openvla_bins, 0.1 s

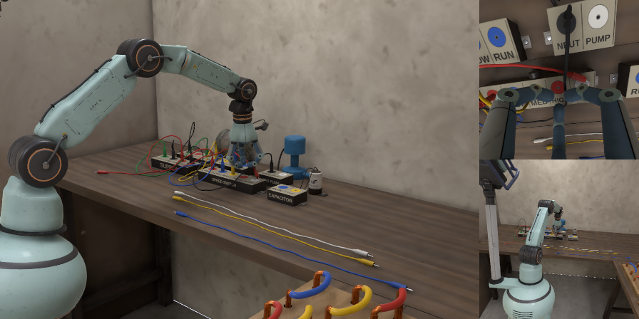R 16 22 1770, 4 94 33, 15 33 -93, 18, tips 0 -17 132, 15 8 133, -15 8 133. Base. Camera 560, -1 -96 -26

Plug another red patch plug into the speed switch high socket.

128 128 128 127 128 129 32 128 128 128 128 128 128 128 128 128 128 128 128
